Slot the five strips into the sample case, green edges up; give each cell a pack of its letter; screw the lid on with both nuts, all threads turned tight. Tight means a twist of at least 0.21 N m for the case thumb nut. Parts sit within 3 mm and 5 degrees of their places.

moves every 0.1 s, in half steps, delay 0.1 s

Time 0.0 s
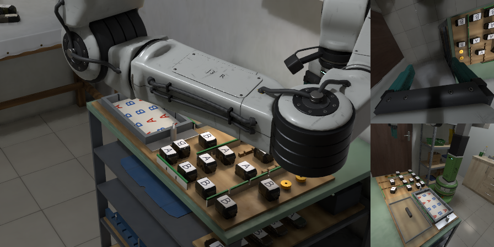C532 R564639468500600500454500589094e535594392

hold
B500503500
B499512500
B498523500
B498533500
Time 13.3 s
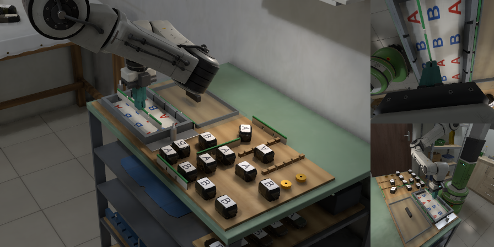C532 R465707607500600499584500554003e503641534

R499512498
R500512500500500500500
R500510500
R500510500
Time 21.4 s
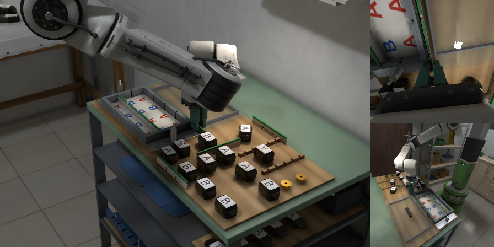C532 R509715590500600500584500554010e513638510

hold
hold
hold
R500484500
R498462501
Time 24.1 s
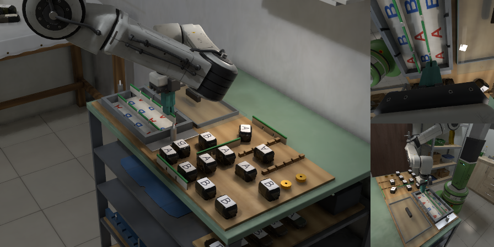C532 R487705595502600497584500554003e512637519

R496504502503500501500
R500508500505500502500
R500510500506500504500
R500510500
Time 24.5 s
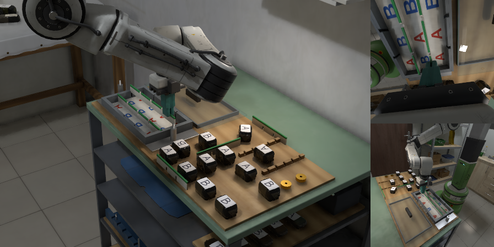C532 R487706595501600498584500554003e512638518

R500510500
R499512498
R499512498
R500510500
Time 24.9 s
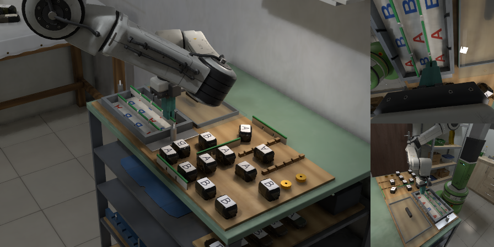C532 R487709595500600500584500554003e511639517

R500510500
R500512500
R500512500
R500510500
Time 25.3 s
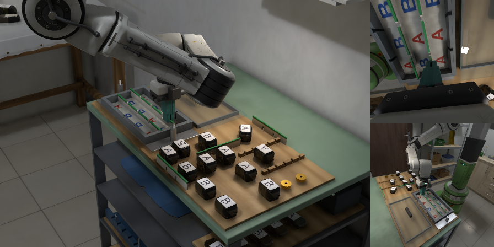C532 R487711595500600500584500554003e510640517

hold
hold
R500500500500500500510
hold
hold
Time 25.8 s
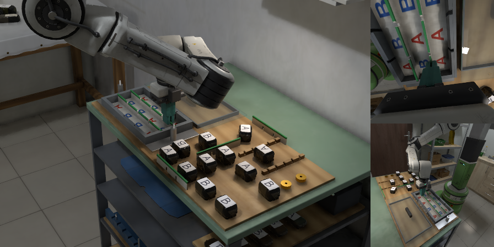C532 R487713595500600500584500554003e510640517

hold
hold
hold
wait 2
R501478497
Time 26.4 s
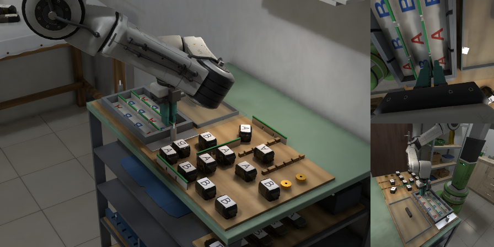C532 R487713595500600500584500554013e510640517

R500456491500500500496e512488487
R502442463e518486464
R500442433
R502458410
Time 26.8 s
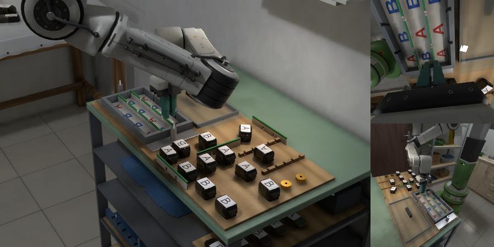C532 R487704590500600500584500554008e512638513

R502476398
R502490392
R503496391e494494391
R502502392e486496388
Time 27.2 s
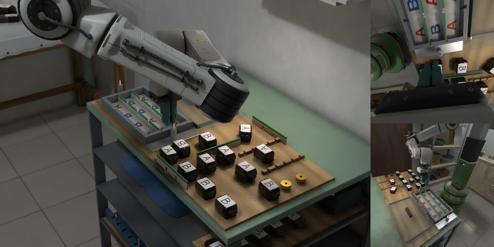C532 R488699569500600501584499554007e515635493

R502506392
R502518396
R502530407
R502538436
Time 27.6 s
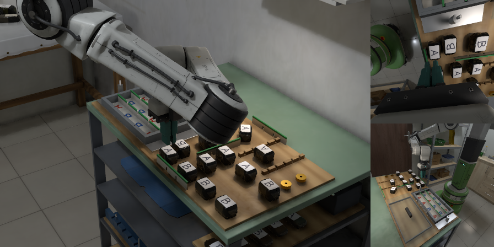C532 R488702547500600500584499554007e512633470

R500536469
R499524489
hold
hold
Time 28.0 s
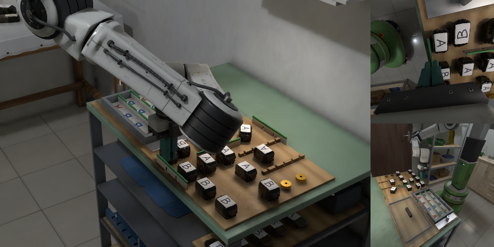C532 R488708540500600500584500554007e508633462

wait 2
R500512500e492510497
R500524500
R500532500
R500532500
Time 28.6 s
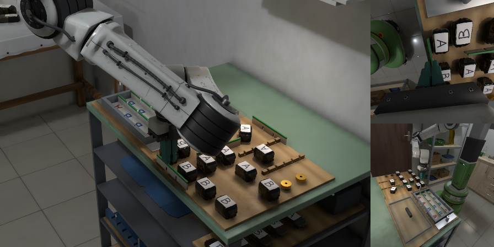C532 R488710540500600500584500554007e507634462

R500530500
R502524499
R504514494
R505504488
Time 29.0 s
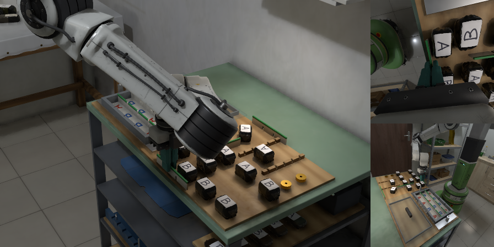C532 R488717540500600500584500554007e506636462

R504498491
R503498496
hold
R500500500500502500493
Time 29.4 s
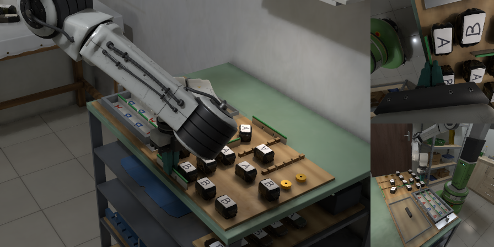C532 R489717539500600500584500554007e506636461

hold
hold
R500498500
hold
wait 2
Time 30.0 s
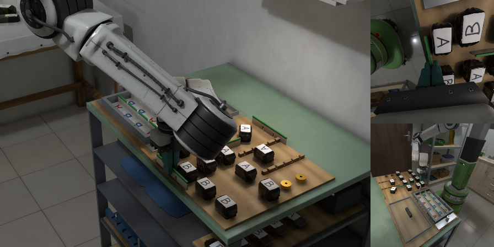C532 R489717539500600500585500553007e506636461

hold
hold
hold
R500484500
R500464500e504490494
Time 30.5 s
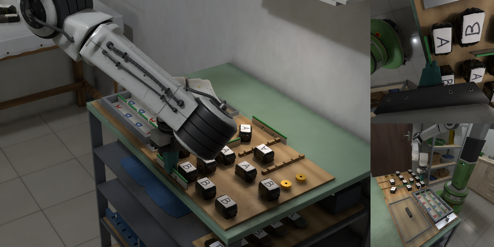C532 R489717539500600500585500553003e506636461

R498436505e512482496
R498418514500504500500e517480507
R495424538498516501500
R490444561499530503500
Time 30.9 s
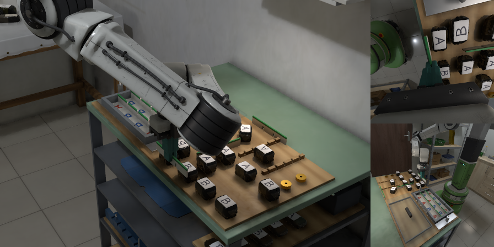C532 R489705540500600500585500552003e508632461

R486464574499538503500
R487478576498538501500
R485488577498538501500
R485494577498540501500e494538581
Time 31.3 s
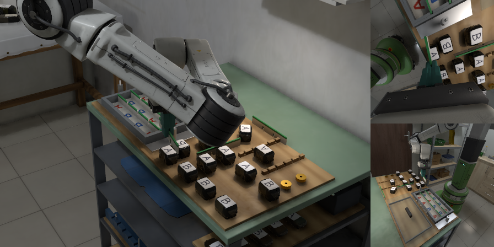C532 R487696554499600499595502530003e511637475

R485496577500540500500e489536580
R485498577500538500500e489526581
R482500576498538501500e502502584
R480500575498538501500e505494585
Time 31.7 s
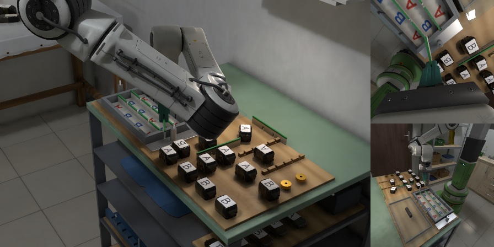C532 R484695571497600498600503502003e510644493

R478500576497538499500e494502581
R478498576498538501500e483512578
R475498575500538500500e477512574
R474500573499540498500
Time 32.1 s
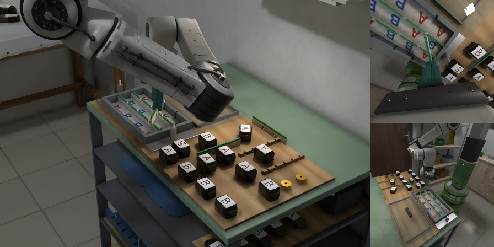C532 R480695587496600497596503474003e509644510

R472500573497540499500
R469500572498538501500
R466498571498538501500
R465500569497538499500
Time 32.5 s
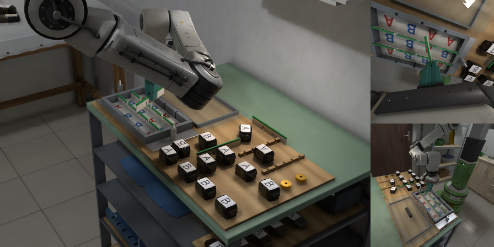C532 R474695602495600496585502447003e504645526

R465500569497538499500
R463504570500538500500
R462514571500536500500
R462530566497532499500
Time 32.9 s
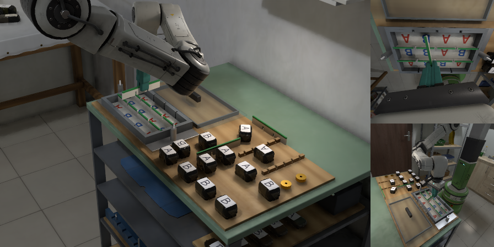C532 R467696617494600495567501426003e497644541

R473544545499522498500
R488548521
R498532505e486516498
R500512500
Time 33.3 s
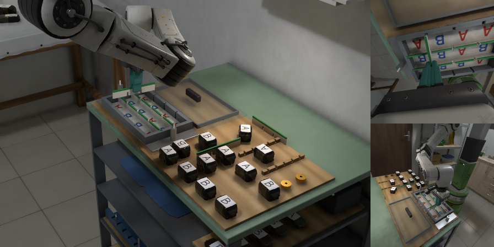C532 R461704627494600495554499416003e489644550

hold
hold
hold
R500502500
R500506500502500499500
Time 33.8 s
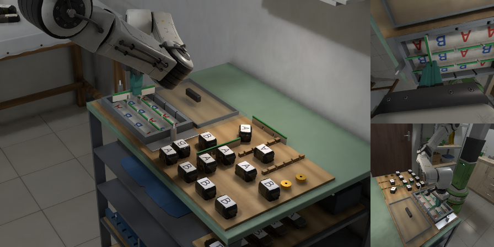C532 R461706627494600496554500416003e488645550

R500510500503500496500
R500512500
R500512500
R500508500
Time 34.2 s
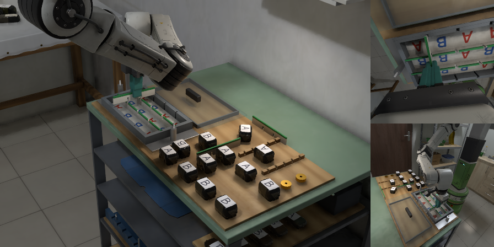C532 R461708627495600497554500416003e488646550

R503504501
R503504501501500497500
R501508502505500493500
R498510501507500492500
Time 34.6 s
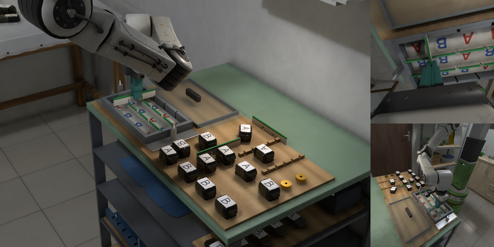C532 R461709627497600497554500416003e488646550

R499510498
R499510498
R500510500
R498510501
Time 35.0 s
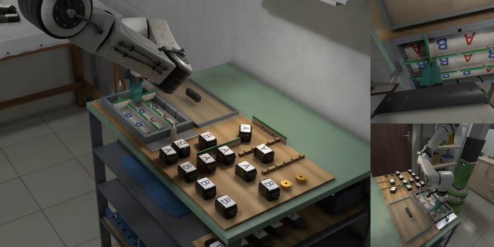C532 R461712627499600500554500416003e487647548

R499510498
R499512498
R500512500
R500512500499500498500
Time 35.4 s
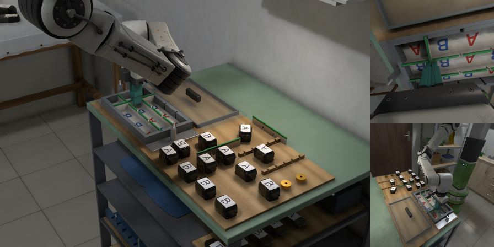C532 R461714627499600500554500416003e487648548

hold
R500500500500500500500
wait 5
R500500500500500500510
hold
hold
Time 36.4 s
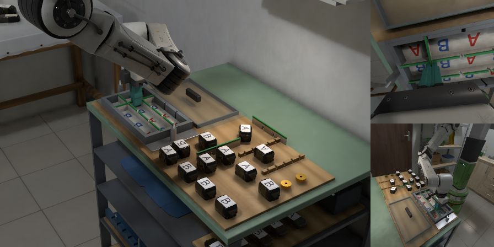C532 R461715627500600500554500416003e486648548

hold
hold
hold
R500476500
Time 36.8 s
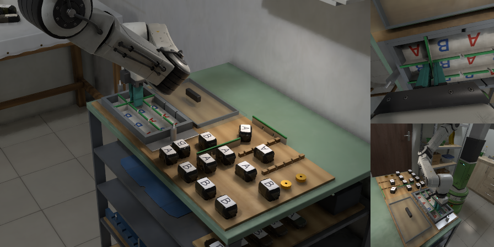C532 R461715627500600500554500416013e486648549

R504454496500500500503
R529448477
R556458456
R576474442500502500500
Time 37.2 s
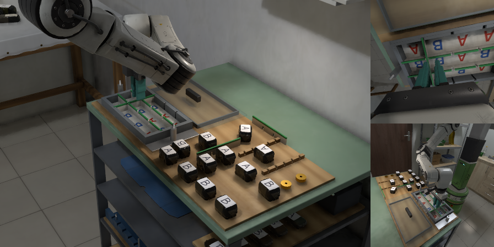C532 R465707624500600500554500416016e490646547

R582490436
R584498435
R586500434
R585500433
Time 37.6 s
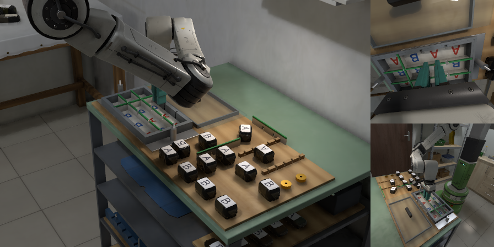C532 R482705611500600500554500416016e499647531

R585500433e523506426
R586500434500502500500
R584500435
R584498435
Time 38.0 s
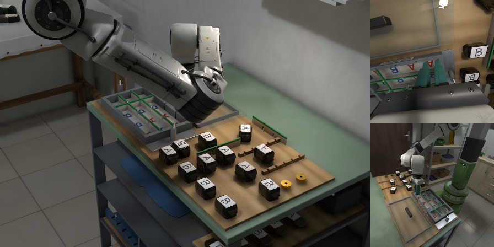C532 R500705596500600501553500415016e504648515

R585498433
R586500434
R584500435498502501500
R582500436
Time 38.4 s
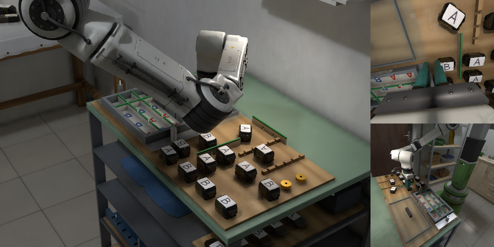C532 R518705583500600500553500415016e508646501

R579502438499502498500e503492453
R559512452
R536520473
R516514487
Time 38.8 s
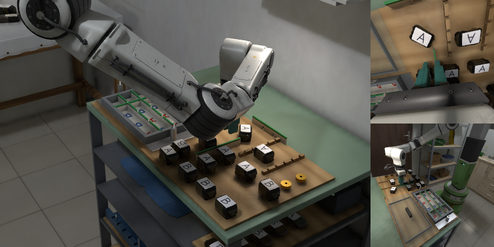C532 R532706571500600500552500414016e509644492

R504504496
hold
hold
hold
R500512500
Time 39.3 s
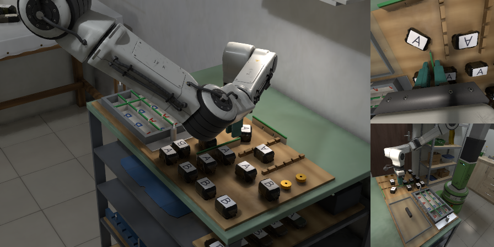C532 R533708570500600500552500414016e509645491

R500524500
R498532501
R498532501
R500530500
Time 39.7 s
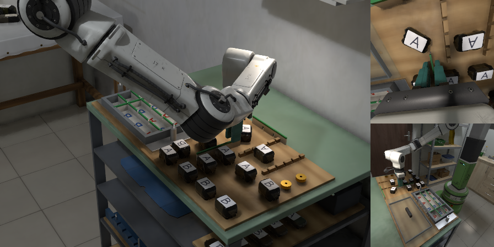C532 R533713570500600500552500414016e508646492

R500524500
R500512500
hold
hold
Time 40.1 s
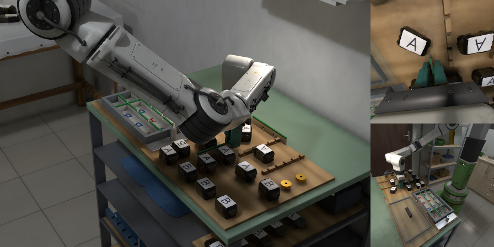C532 R533717570500600500552500415016e507647493

R500500500500500500484
hold
hold
hold
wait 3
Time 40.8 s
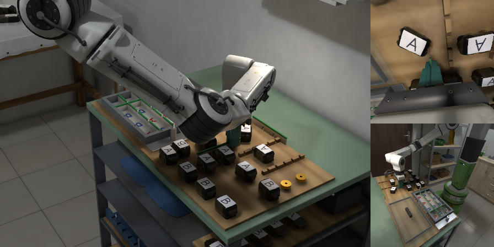C532 R533717570500600500552500415004e507647493

hold
R500482500
R498462501
R496432504
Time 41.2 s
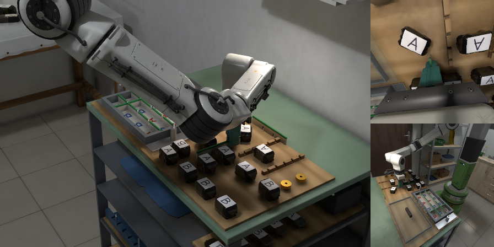C532 R533715570500600500552500414003e507647492

R488414511
R464420531502500499500
R438440554e507494537
R421464569501498497500e498504555
